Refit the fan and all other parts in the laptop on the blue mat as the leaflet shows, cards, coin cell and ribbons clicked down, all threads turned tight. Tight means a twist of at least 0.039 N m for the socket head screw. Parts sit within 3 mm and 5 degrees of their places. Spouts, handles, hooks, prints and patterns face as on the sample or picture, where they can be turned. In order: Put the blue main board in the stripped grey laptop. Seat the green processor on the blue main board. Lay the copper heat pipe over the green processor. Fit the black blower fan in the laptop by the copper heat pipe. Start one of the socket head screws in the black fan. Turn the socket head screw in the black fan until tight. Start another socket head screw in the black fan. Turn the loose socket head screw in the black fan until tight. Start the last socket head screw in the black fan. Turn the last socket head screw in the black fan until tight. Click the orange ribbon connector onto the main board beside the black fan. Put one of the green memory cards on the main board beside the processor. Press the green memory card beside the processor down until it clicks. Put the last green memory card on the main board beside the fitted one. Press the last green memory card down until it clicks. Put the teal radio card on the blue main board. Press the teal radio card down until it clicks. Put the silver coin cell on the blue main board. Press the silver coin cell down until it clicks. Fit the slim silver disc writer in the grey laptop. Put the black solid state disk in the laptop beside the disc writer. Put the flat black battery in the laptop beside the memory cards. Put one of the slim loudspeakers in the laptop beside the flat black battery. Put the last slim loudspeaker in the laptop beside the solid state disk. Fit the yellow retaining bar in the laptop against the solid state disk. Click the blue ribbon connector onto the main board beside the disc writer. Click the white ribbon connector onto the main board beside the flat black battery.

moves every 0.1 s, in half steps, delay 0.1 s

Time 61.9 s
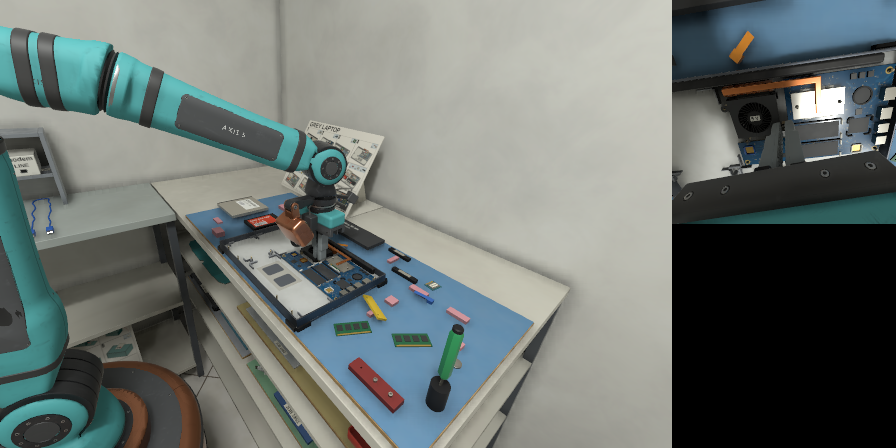C526 R494598409500600499567499426005

hold
hold
R500496500500454500510
R500496500500410500508
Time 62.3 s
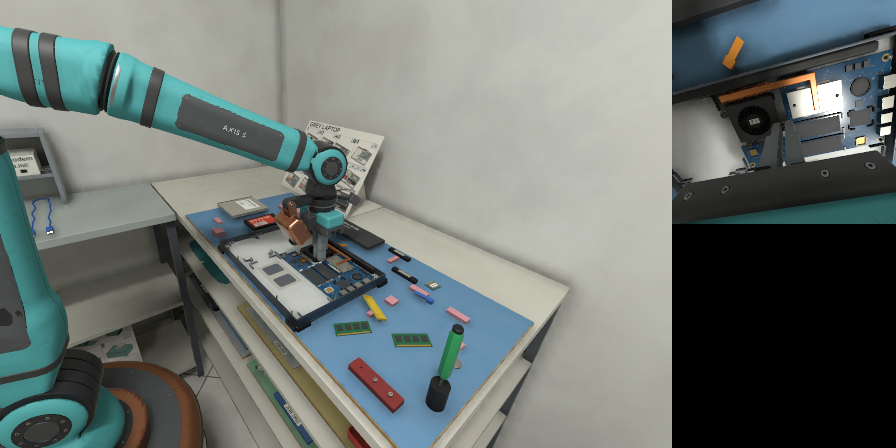C526 R494598409500600499563500422005

R499498499500380500500
R497498500502374499500
R497498499502374499500
R498498500500374500500
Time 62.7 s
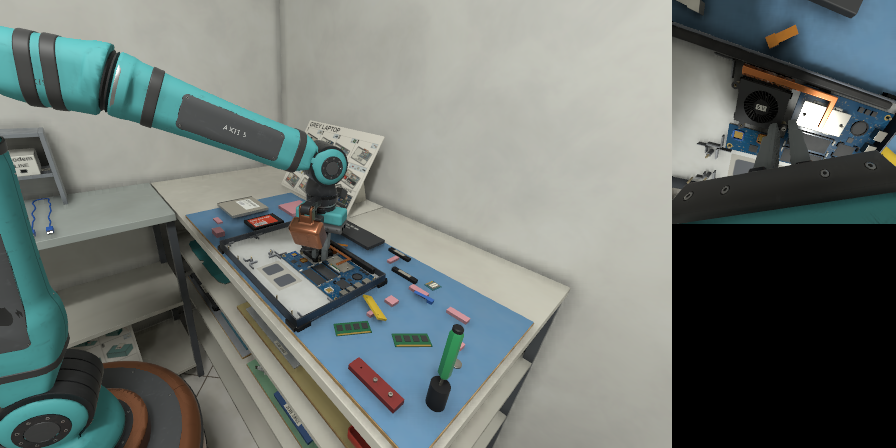C526 R494598409500600500598500478013

R498498500500376500500
R498498500500376500500
R498498499500376500500
R498498499500374500500
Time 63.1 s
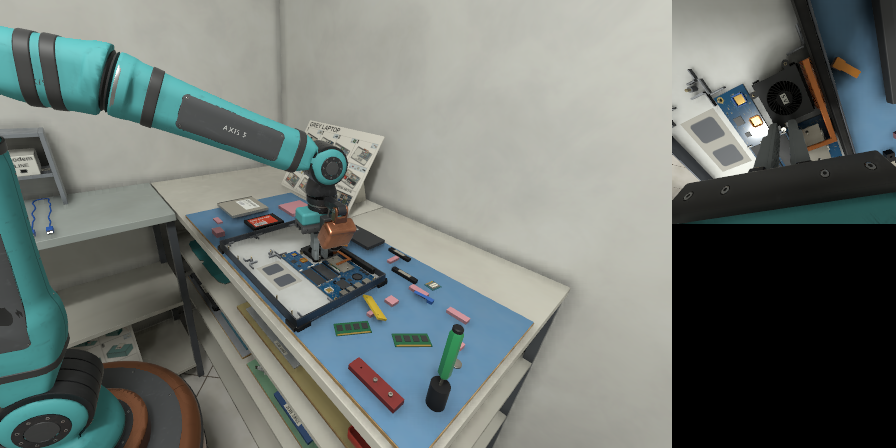C526 R494598409500600500583500556013

R499498499501374499500
R499498498502374499500
R497498499500376500500
R498498500500376500500
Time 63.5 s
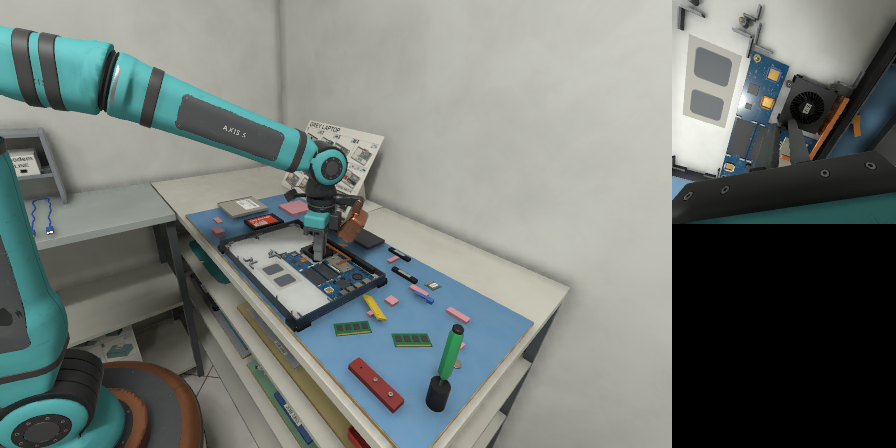C526 R494598409500600500506500600013

R498498500500376500500
R498496500502374500500
R498496499500374500500
R498498499500374500500
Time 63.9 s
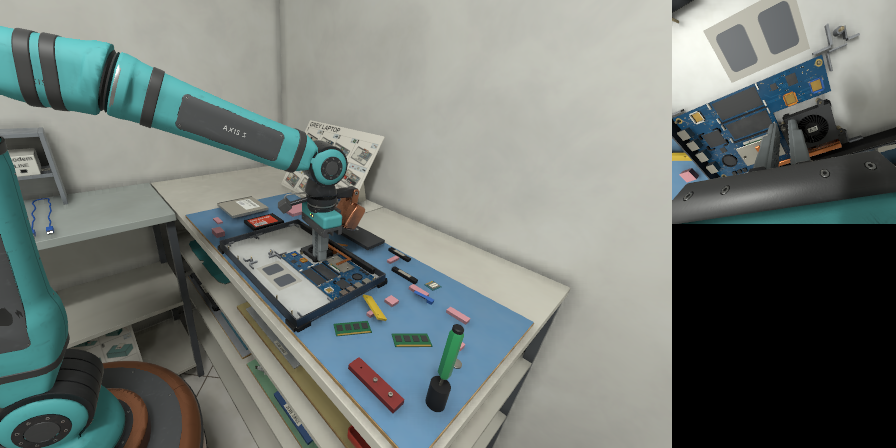C526 R494598409500600500431500573013

R499498498500376500500
R499498498500376500500
R499498498502376499500
R498498500502374500500
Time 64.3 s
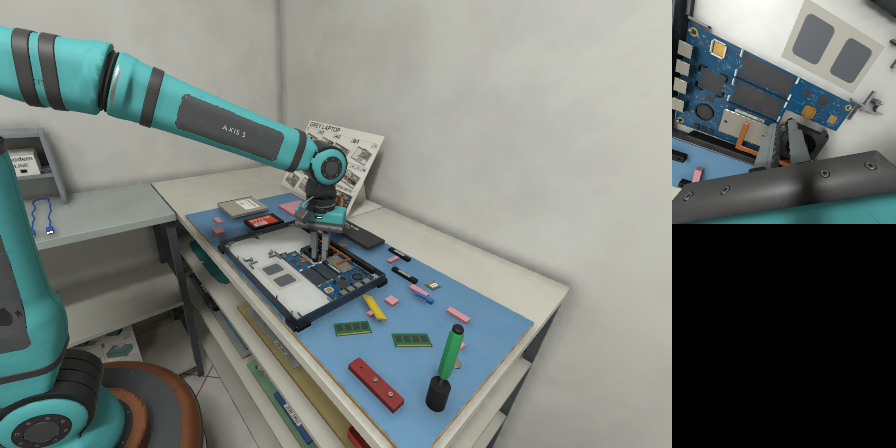C526 R494598409500600500401500510013

R498498500500374500500
R500498500500376500500
R500498500500376500500
R498498499499376502500
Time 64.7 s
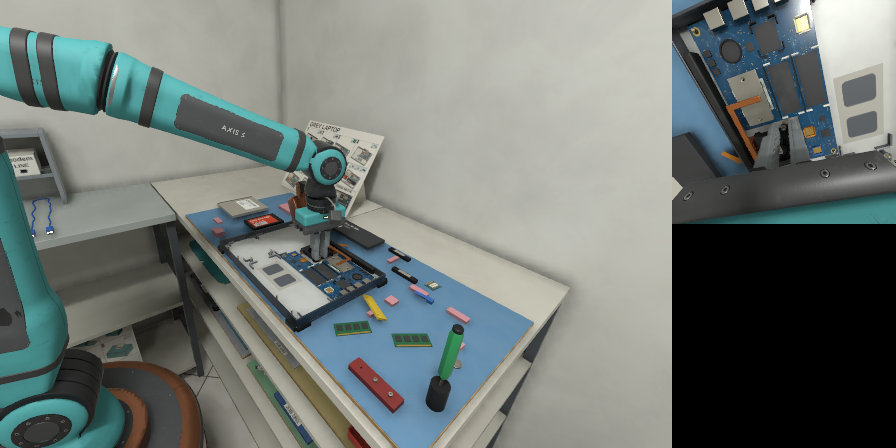C526 R494598409500600500424500434013

R499498498498374501500
R497498499500374500500
R498498500500396500500
R498496500500442500500
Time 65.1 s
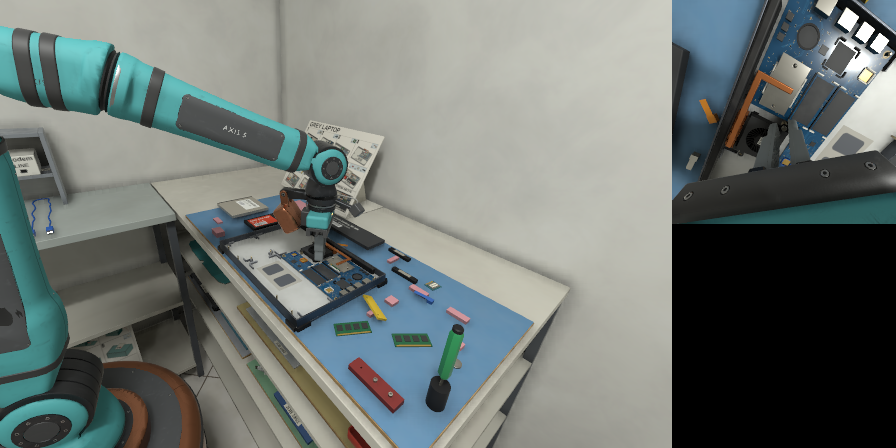C526 R494598409500600500496500400013

R500498500500500500487
R498498498500562500500
R498498500500602500500
R498498500500622500500
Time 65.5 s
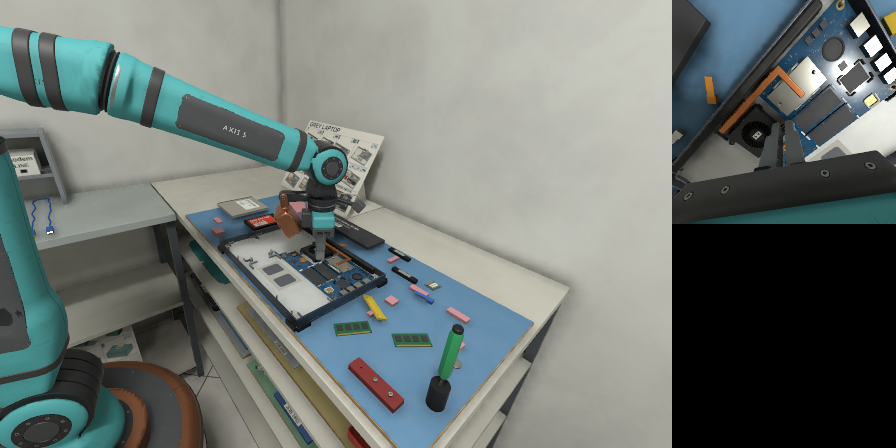C526 R494598409500600500507500400005

R498498500500626500500
R497498499500626500500
R497498499500624500500
R497498500501624499500
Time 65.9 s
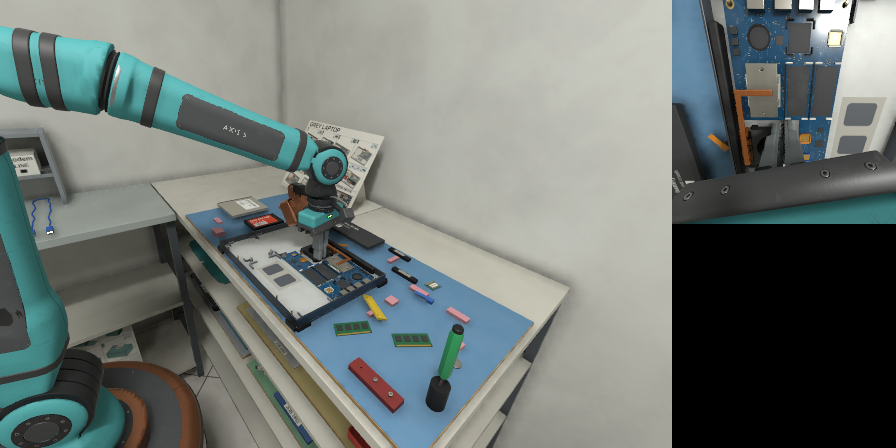C526 R494598409500600500426499433005

R497498500501624498500
R498498499500624500500
R498498500500624500500
R498498500500626500500
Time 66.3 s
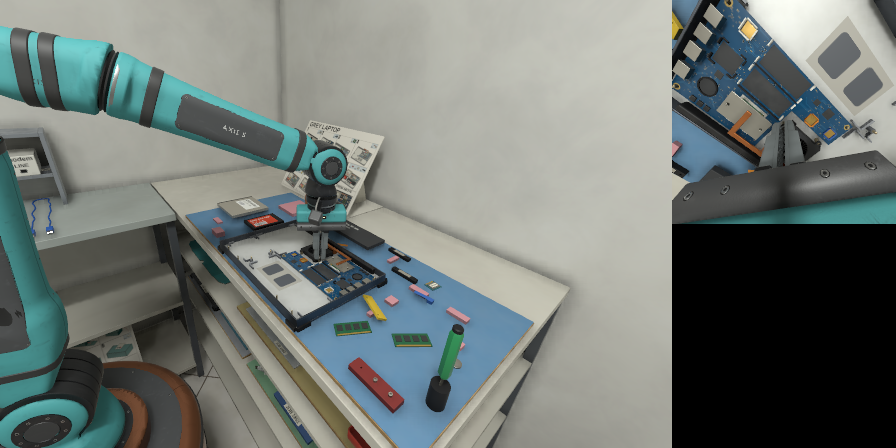C526 R494598409500600500400500497005

R498498500500626498500
R498498501500624500500
R500498500500624500500
R500498500500624500500
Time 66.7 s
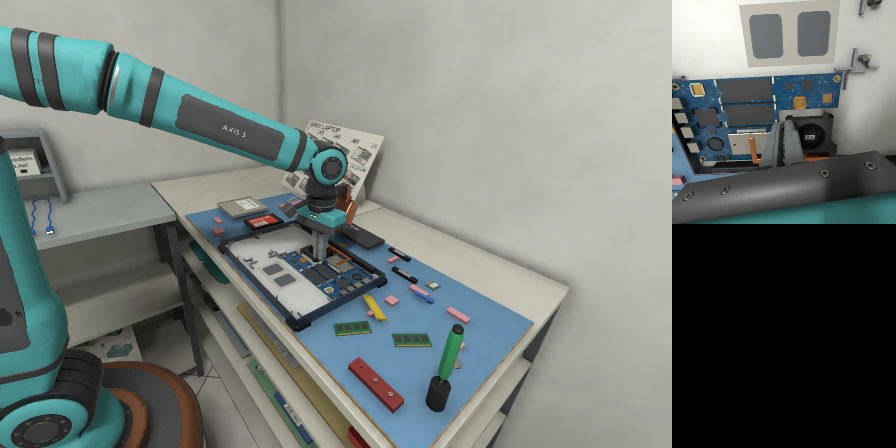C526 R494598409500600500429500571005

R500498500499624497500
R500498500499624497500
R498498500500626498500
R498498500500626500500
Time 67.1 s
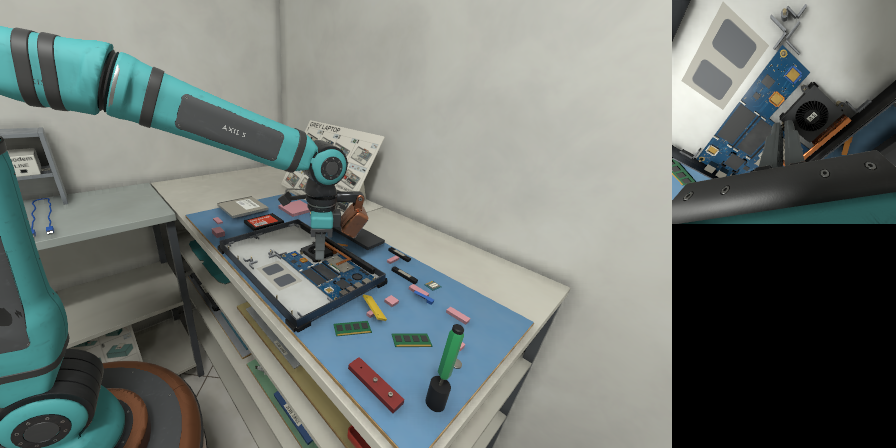C526 R494598409500600500503500600005

R500498500500624500500
R499498498500624500500
R499498498500624500500
R499498499500624500500
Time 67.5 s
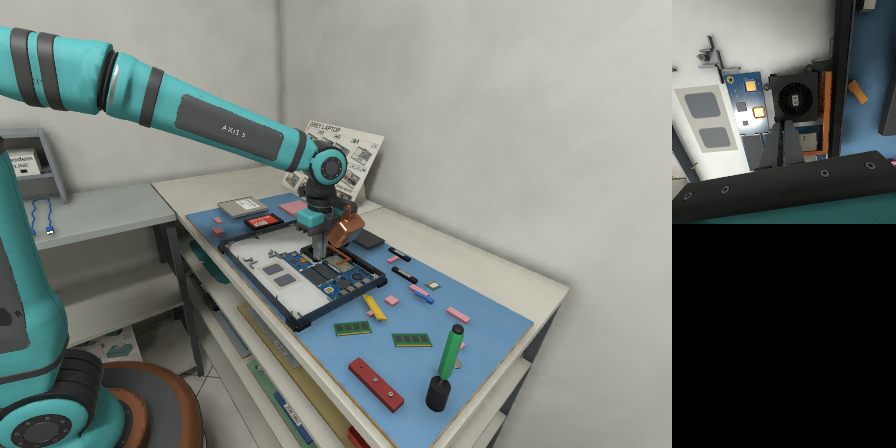C526 R494598409500600500575500567005

R498498499499624502500
R498498499499626502500
R498498500500626500500
R498498498500624500500
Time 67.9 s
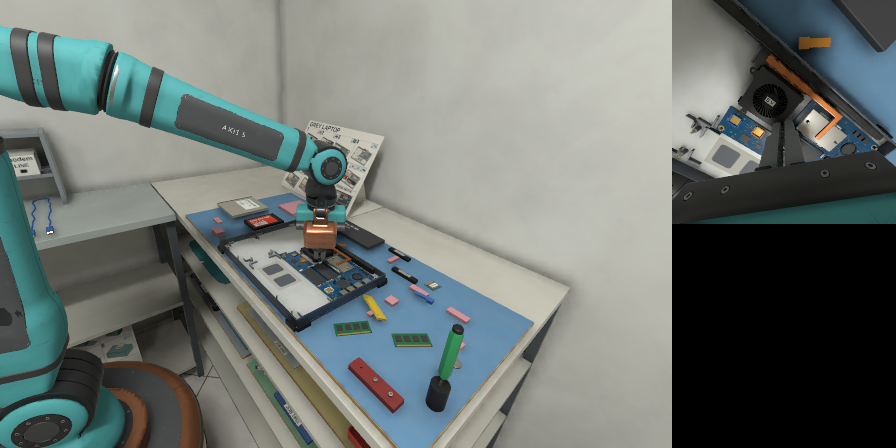C526 R494598409500600500600500492005

R498498499500622500500
R499498498501588502500
R499498498500544500500
R499498499500512500500
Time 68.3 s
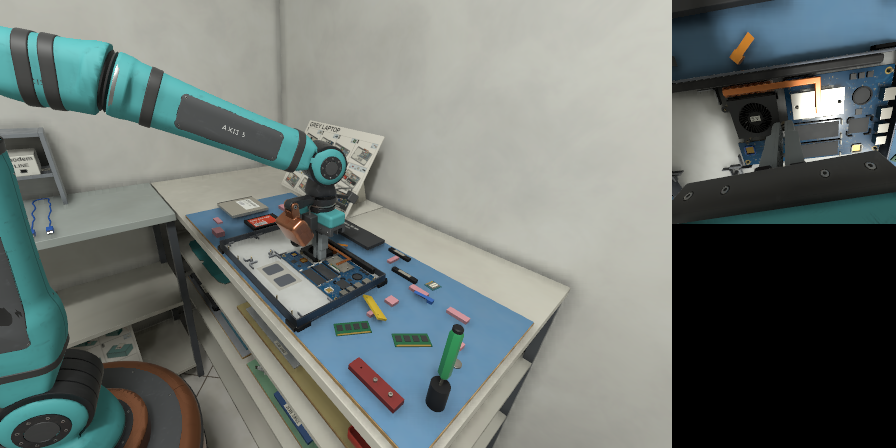C526 R494598409500600500567500426005

hold
hold
R498498499500454500510
R498498499500410500508
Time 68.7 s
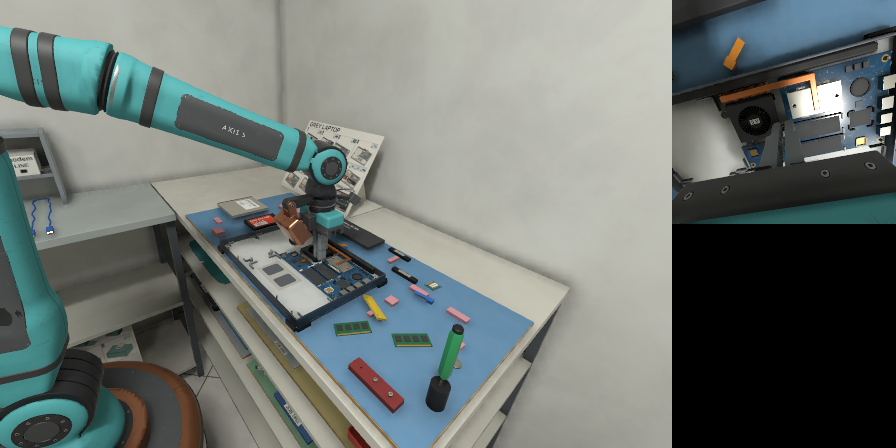C526 R494598409500600500563500422005

R499500499500380500500
R497498500500376500500
R498498501500374500500
R498498500500374500500
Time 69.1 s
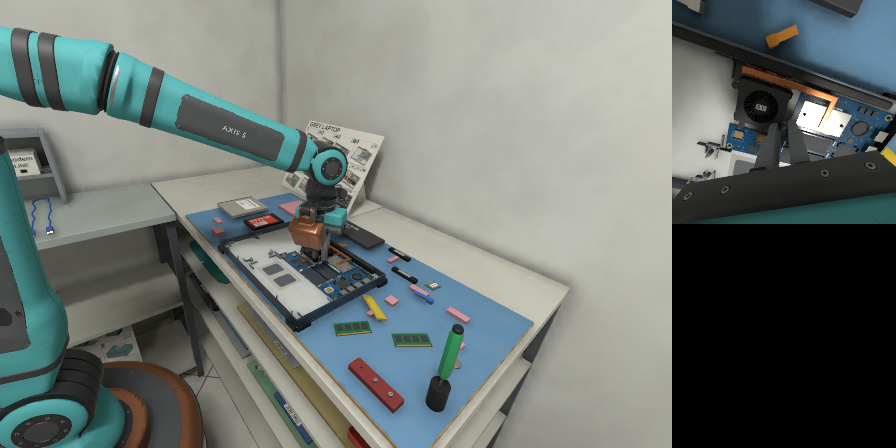C526 R494598409500600500597500478013

R498498500500374498500
R498498498500376498500
R498496499500376500500
R498498499500376500500
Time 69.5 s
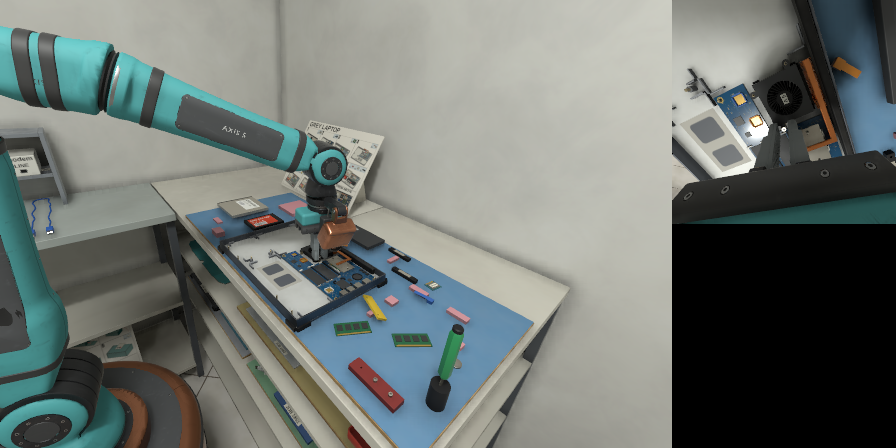C526 R494598409500600500577500564013

R500498500500374500500
R499498498502374499500
R497498499500374500500
R498498498500376500500
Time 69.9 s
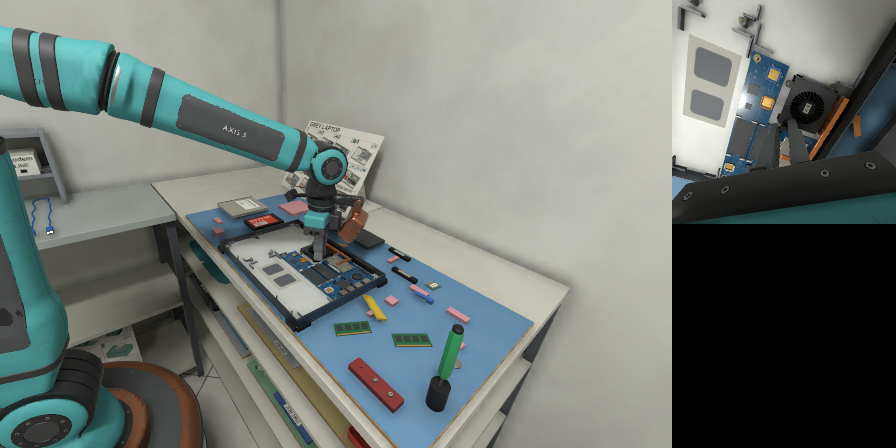C526 R494598409500600500506500600013

R498498500500376500500
R500498500502376500500
R498498499502374501500
R498498499501374498500
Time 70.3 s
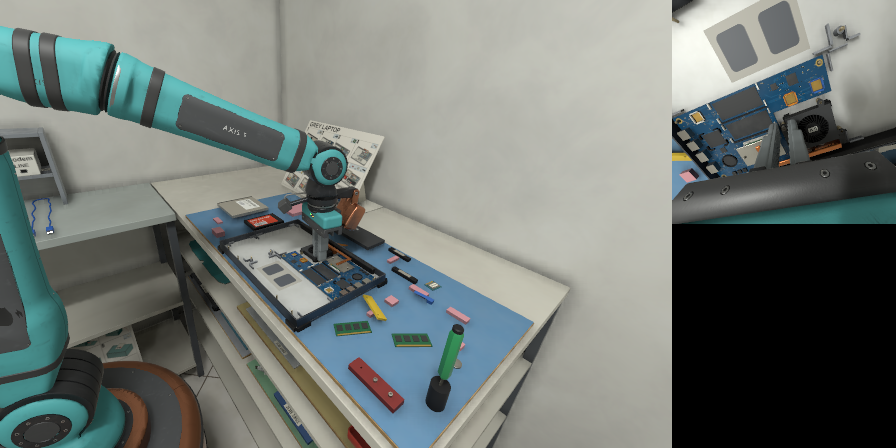C526 R494598409500600500439500580013

R499498498502374499500
R497496499500376500500
R500498500500376500500
R498498500500376500500
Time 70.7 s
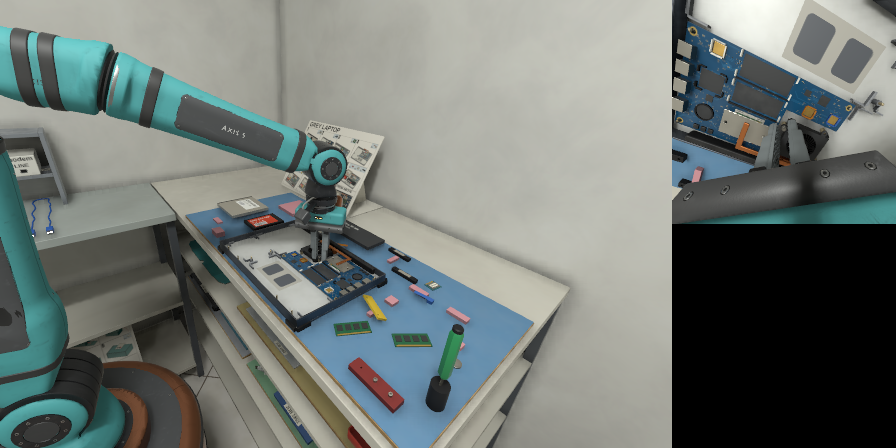C526 R494598409500600500401500510013

R498498500500374500500
R498498499500374500500
R498498499500374500500
R498498499500376500500
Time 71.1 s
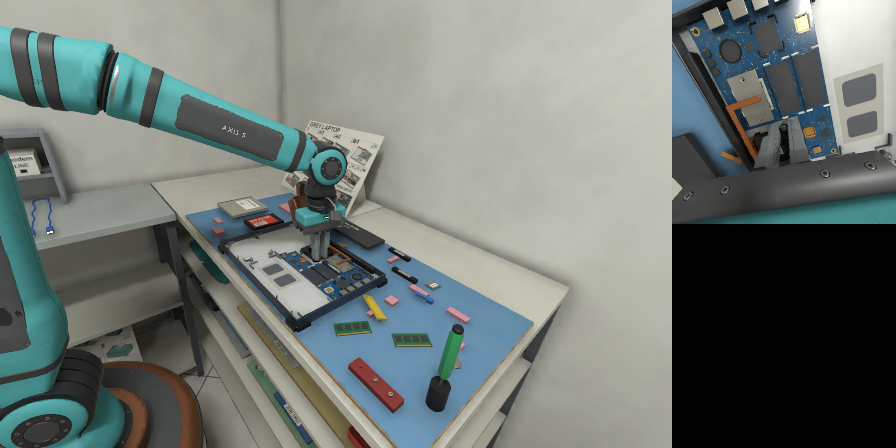C526 R494598409500600500425500434013

R499498498500376500500
R499498498500376500500
R500498500500396500500
R498496500500440500500
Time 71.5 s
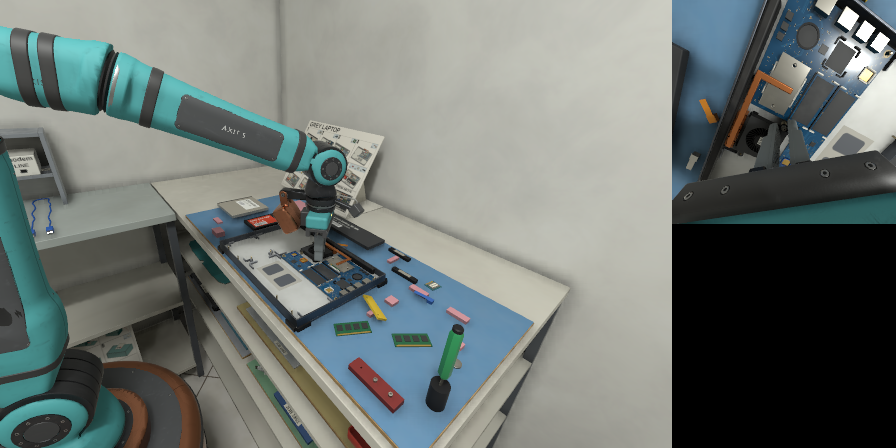C526 R494598409500600500496500400013

R498496500498500500487
R498498500498562500500
R498498500500604500500
R498498500500622500500
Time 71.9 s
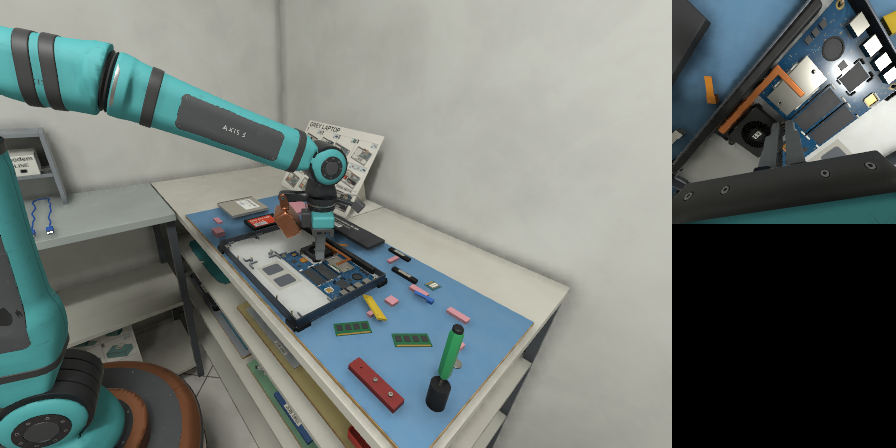C526 R494598409500600500507500400006

R498498500500624500500
R500498500500624500500
R499498498502624499500
R499498499501626499500
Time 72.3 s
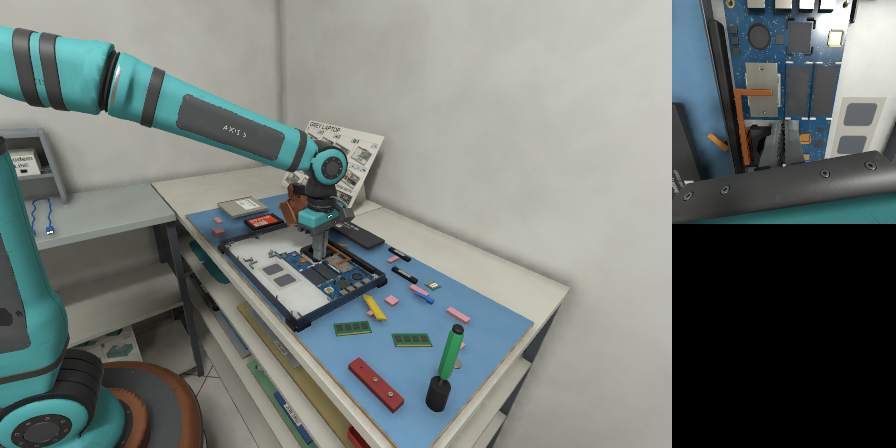C526 R494598409500600499433499425005

R498498499501626498500
R498498499500624500500
R498498500500624500500
R498498500500624500500
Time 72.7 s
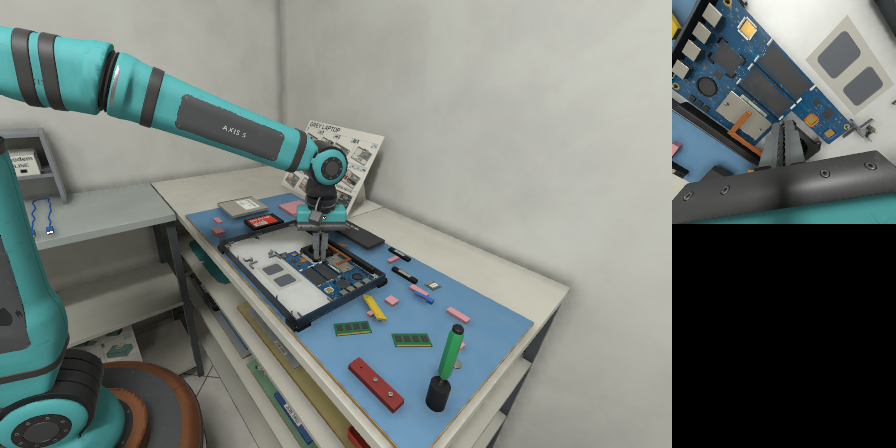C526 R494598409500600500400500507005

R498498498500624500500
R497498499500624500500
R499498498499626498500
R499498499499626499500
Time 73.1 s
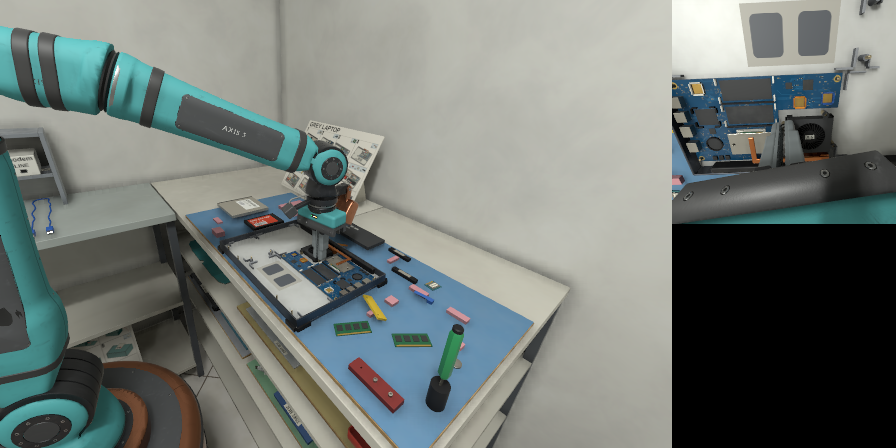C526 R494598409500600501429499571005

R498498499500624500500
R498498499500624500500
R498498500500624500500
R498498500498624500500
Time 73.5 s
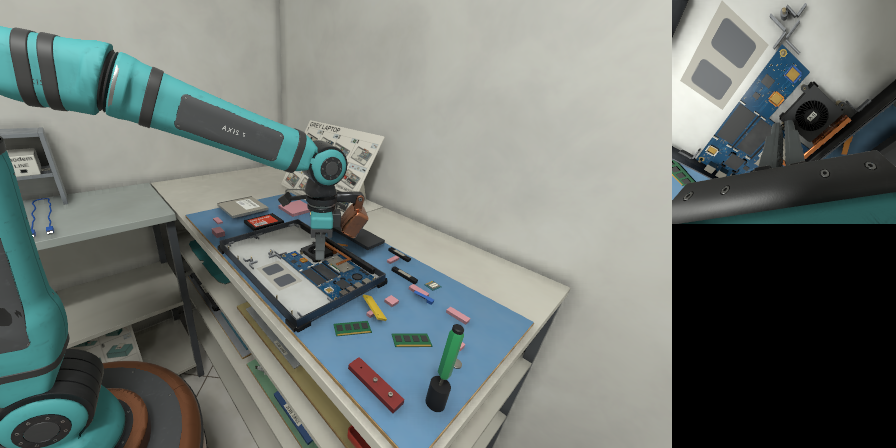C526 R494598409500600501503499600005

R498498500500624500500
R497498499500626500500
R497498500500626500500
R499498499500624500500
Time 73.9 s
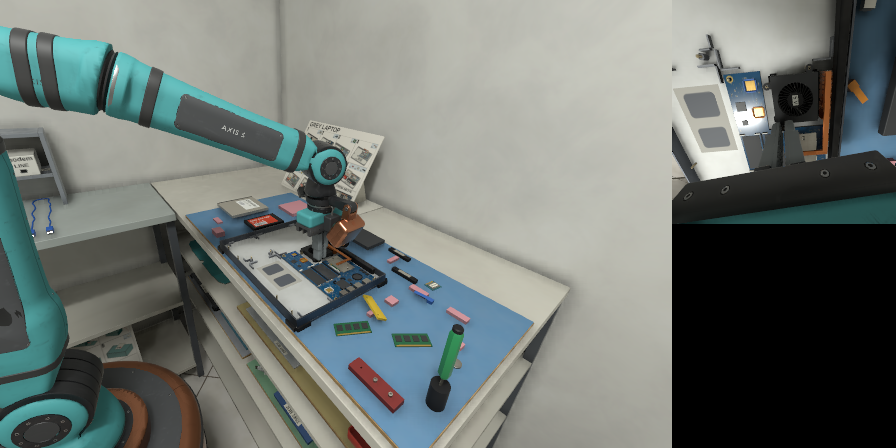C526 R494598409501600500575499567005

R498498499499624502500
R498498499501624503500
R498500500500626500500
R498500500500624500500
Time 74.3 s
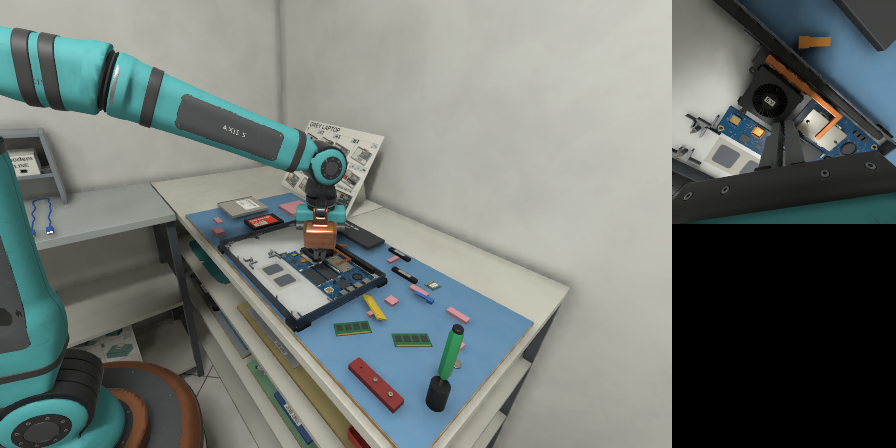C526 R494598409500600500598500482005

R498498501500622500500
R498498501500588500500
R500498500500544500500
hold
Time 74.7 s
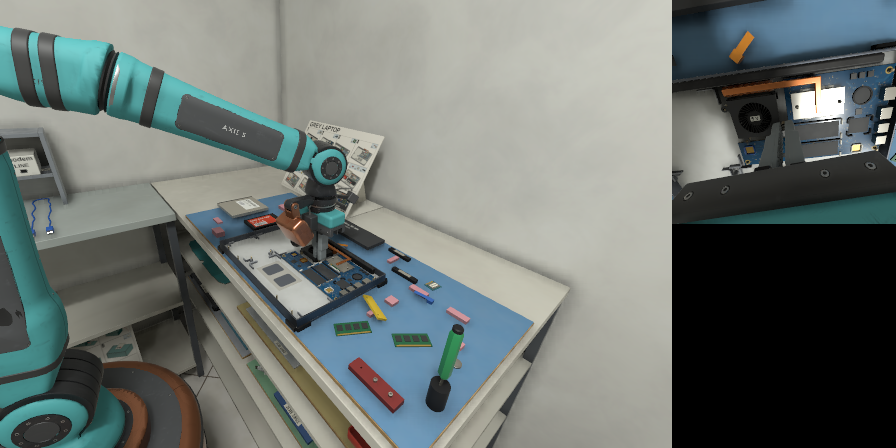C526 R494598409500600499567499426005

hold
R498498499501454498510
R498498499501410498508
R499500499500380500500
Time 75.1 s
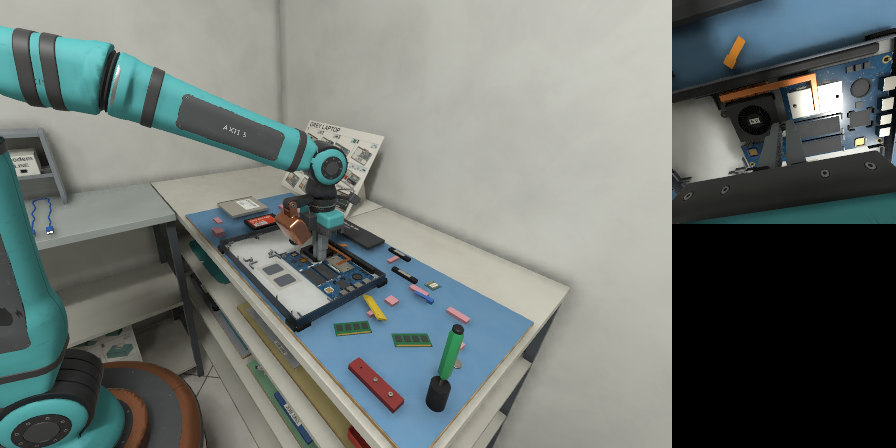C526 R494598409500600499569500427015

R498498501500376500500
R498498501500374500500
R498496500500374500500
R498498498500374500500
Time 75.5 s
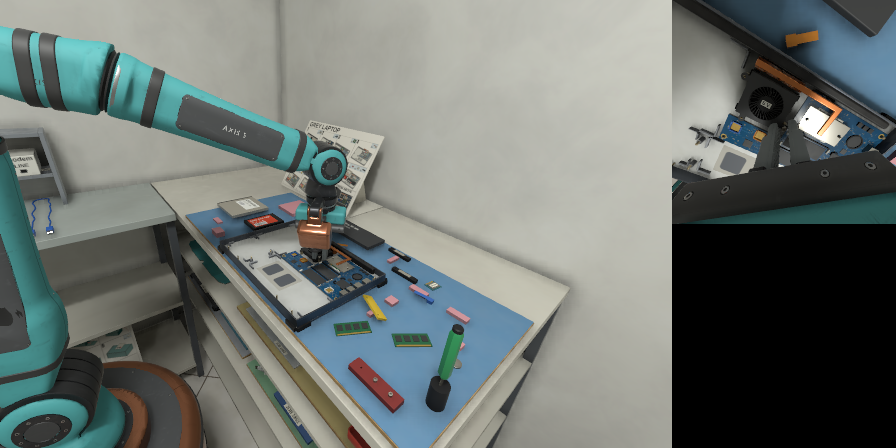C526 R494598409500600500600500508013

R498498500500376500500
R498498499500376500500
R498498499500374500500
R499498499501374499500
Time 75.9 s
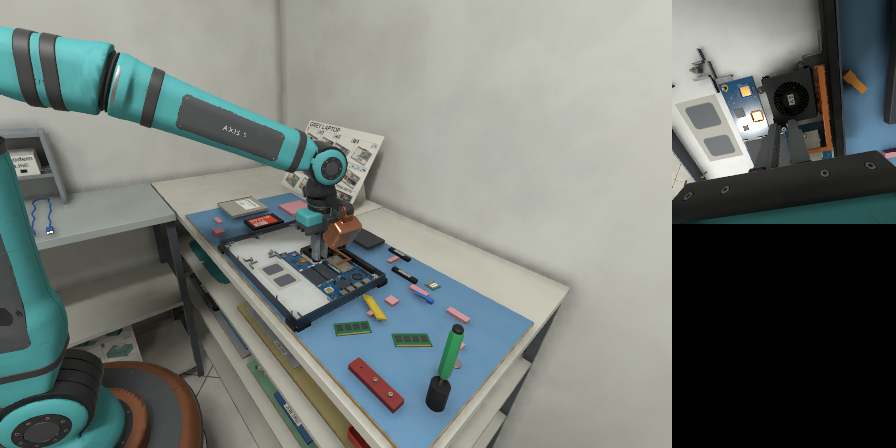C526 R494598409500600500570500571013

R499498498502374499500
R499496498502376499500
R498498500500376500500
R498498500500376500500
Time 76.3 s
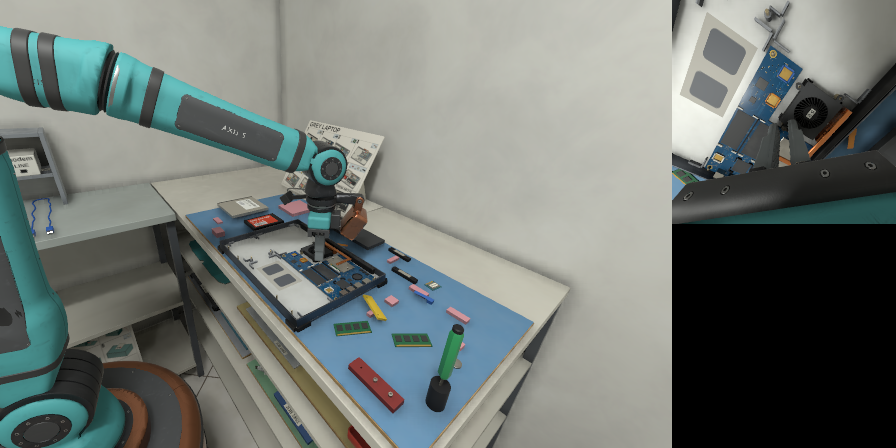C526 R494598409500600500496500600013

R498498500500374500500
R498498499500374500500
R498498499500376500500
R499498498500376500500
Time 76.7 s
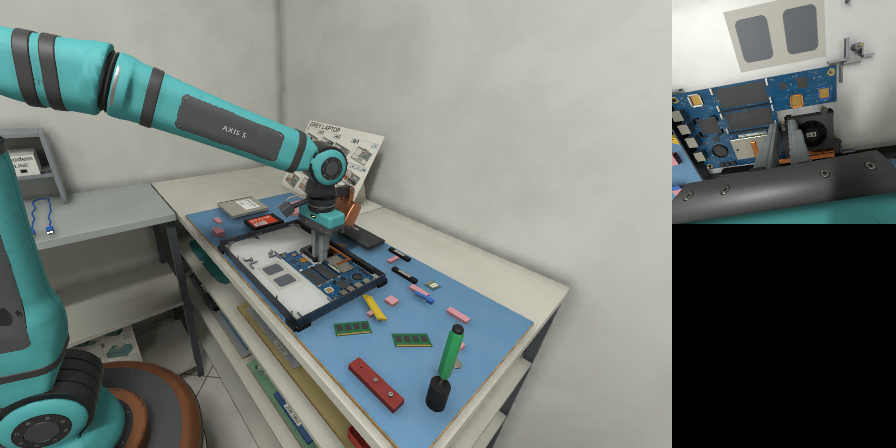C526 R494598409500600500424500565013

R499498498500376500500
R500498500500374500500
R498498500500374500500
R498498500500374500500
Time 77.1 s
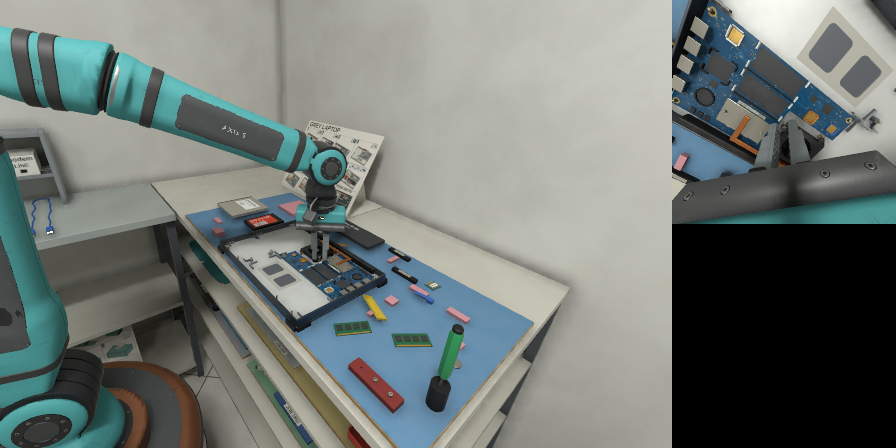C526 R494598409500600500401500490013

R498498499500376500500
R498498499499376502500
R498498499499376502500
R499498498500374500500
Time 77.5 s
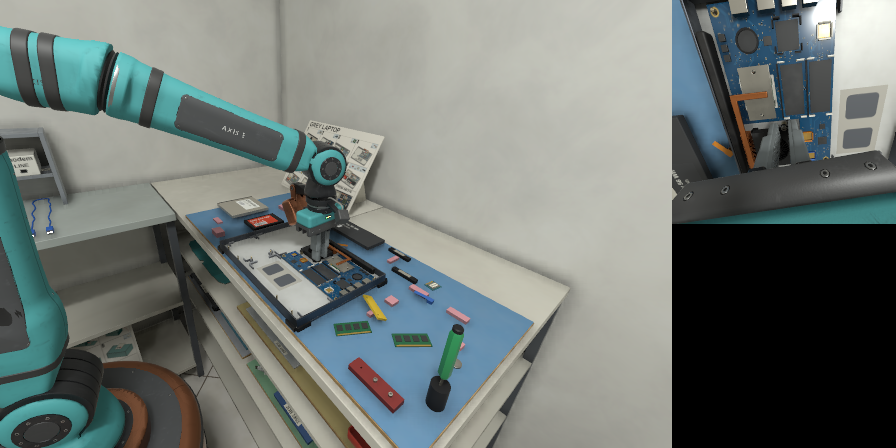C526 R494598409500600500439500421013

R500496500500374500500
R500496500500396500500
R498498500500442500500
R498498500500502500487
